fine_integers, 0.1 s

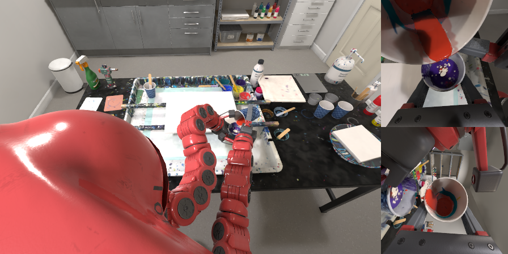R 688 230 260, 91 42 -1, 2 -1 100, 61. L 646 236 139, 54 -45 -71, -64 -76 0, 59. Camera 140 53 818, 46 43 -78, 68 -73 0
68795,23046,26043,9927,15289,15209,6057,64551,23581,13873,25236,-9250,10434,5926

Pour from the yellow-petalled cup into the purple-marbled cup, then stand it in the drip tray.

68828,22966,26080,10021,15302,15237,5917,64531,23587,13929,25232,-9249,10441,5794
